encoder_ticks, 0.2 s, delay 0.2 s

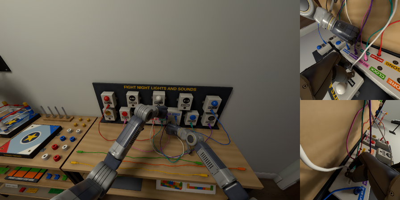R joints 33 39 -60 72 57 -30 -111, 680 -101 52, 93 -7 -37, 1 99 -17, 0, tips 16 38 125, 16 54 125, 7 45 65, -10 41 58, -21 41 52. L joints -3 48 -26 79 19 -61 -97, 680 -2 197, 94 15 -30, 0 90 43, 0, tips 16 -39 125, 16 -56 125, 7 -44 65, -10 -42 58, -22 -41 52. Torso joints 544. Base. Camera 118 7 627, 84 7 -54, 8 -100 0
2419,2493,1367,2868,2701,1708,783,0,16,38,125,16,54,125,7,45,65,-10,41,58,-21,41,52,2014,2591,1748,2945,2260,1349,949,0,16,-39,125,16,-56,125,7,-44,65,-10,-42,58,-22,-41,52,544,0,0,2048

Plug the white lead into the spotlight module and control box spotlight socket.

2383,2532,1374,2789,2771,1745,726,0,15,47,122,18,47,123,7,45,65,-10,41,57,-21,41,52,2012,2622,1755,2869,2269,1397,931,0,15,-45,123,17,-50,123,7,-44,65,-11,-42,58,-21,-41,52,544,-1,0,2048
